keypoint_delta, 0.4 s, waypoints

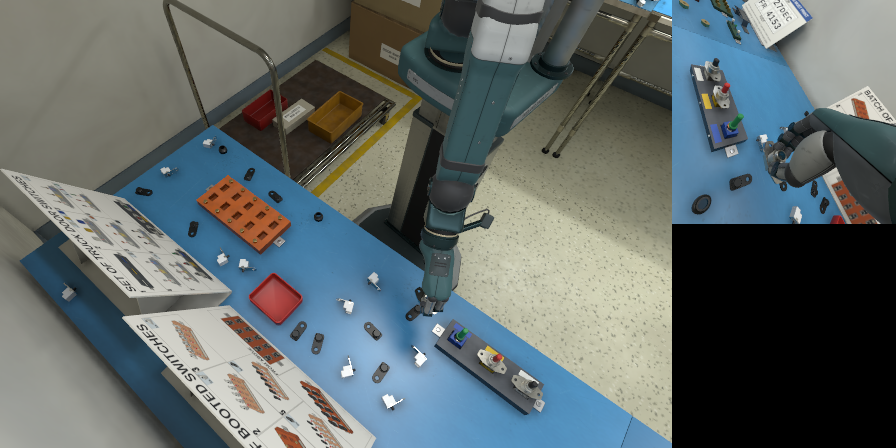R 200 739 293, -3 100 1, -15 0 -99, 15, tips 15 32 124, 24 62 125, 7 62 125. Base. Camera 870, 2 85 53, 100 -2 0

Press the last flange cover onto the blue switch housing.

R576505449495499484505499513t502522491i498487496m499489496 B500500500
